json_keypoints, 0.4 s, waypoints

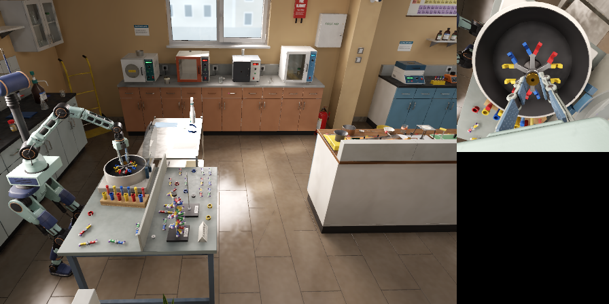R 573 199 188, 1 0 -100, 65 76 1, 31. Base. Camera 1450 -1583 1351, -4 86 -51, 100 6 1
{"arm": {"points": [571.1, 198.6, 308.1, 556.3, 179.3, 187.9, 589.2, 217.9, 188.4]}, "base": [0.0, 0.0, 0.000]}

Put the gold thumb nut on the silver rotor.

{"arm": {"points": [569.2, 200.3, 308.1, 550.4, 200.1, 187.9, 590.7, 200.7, 188.4]}}
